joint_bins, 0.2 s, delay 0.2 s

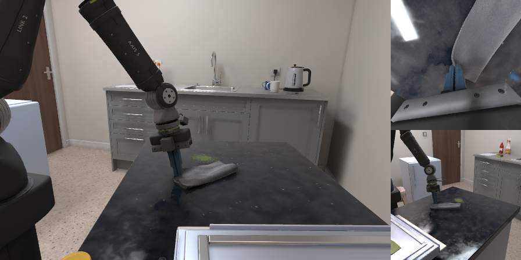R joints -41 33 112 -17 26 -37, 376 271 25, 21 1 -98, 98 5 21, 2. Camera 578 -343 329, -23 94 -27, 97 24 2

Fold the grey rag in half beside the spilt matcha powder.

128 128 128 128 128 128 1
